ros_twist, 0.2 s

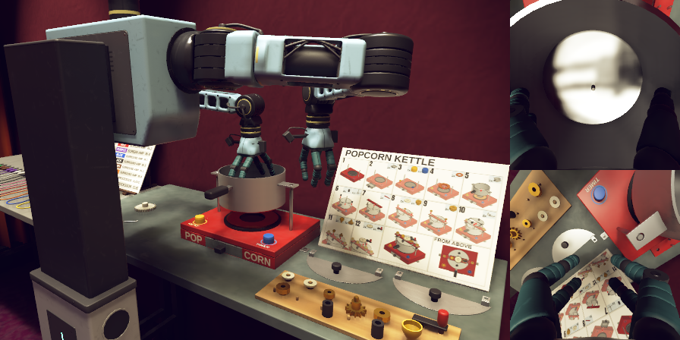R 393 -278 1039, 0 0 -100, 65 76 0, 41, tips 18 -28 131, 19 29 131, -19 27 131, -19 -28 131. L 407 -62 996, 2 -1 -100, 100 0 2, 112, tips 18 83 123, 19 -87 118, -19 -88 118, -19 83 121. Base. Camera -460 -686 1301, 79 56 -25, 57 -82 -1

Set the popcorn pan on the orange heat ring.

right_twist: {linear: {x: 0.000, y: 0.000, z: 0.000}, angular: {x: 0.00, y: 0.00, z: 0.00}}
right_gripper: {position: 0.040}
right_thumb: {thumb_x: 0.000, thumb_y: 0.000, thumb_z: 0.000}
right_index: {index_x: 0.000, index_y: 0.000, index_z: 0.000}
right_middle: {middle_x: 0.000, middle_y: 0.000, middle_z: 0.000}
right_ring: {ring_x: 0.000, ring_y: 0.000, ring_z: 0.000}
left_twist: {linear: {x: 0.000, y: 0.001, z: -0.049}, angular: {x: 0.00, y: 0.00, z: 0.00}}
left_gripper: {position: 0.112}
left_thumb: {thumb_x: 0.000, thumb_y: 0.000, thumb_z: 0.000}
left_index: {index_x: 0.000, index_y: 0.000, index_z: 0.000}
left_middle: {middle_x: 0.000, middle_y: 0.000, middle_z: 0.000}
left_ring: {ring_x: 0.000, ring_y: 0.000, ring_z: 0.000}
cmd_vel: {linear: {x: 0.000, y: 0.000}, angular: {z: 0.00}}
